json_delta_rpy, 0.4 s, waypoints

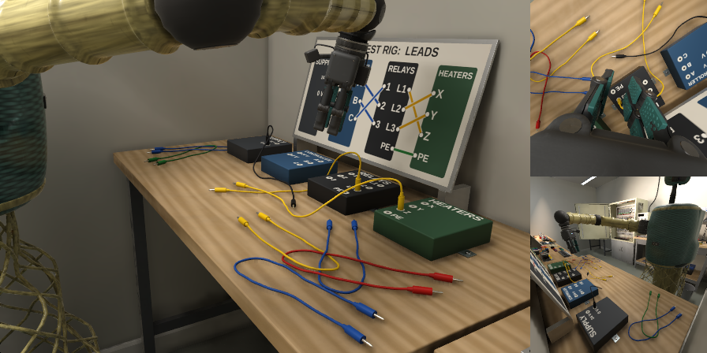R 735 -340 1050, -15 18 -97, 74 68 1, 28. Base. Camera 195 -1133 1230, 42 86 -30, 90 -44 0

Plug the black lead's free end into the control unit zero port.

{"arm": {"position": {"x": -3.5, "y": 9.3, "z": -1.7}, "rotation": {"roll": 5.6, "pitch": 5.2, "yaw": -25.0}}}
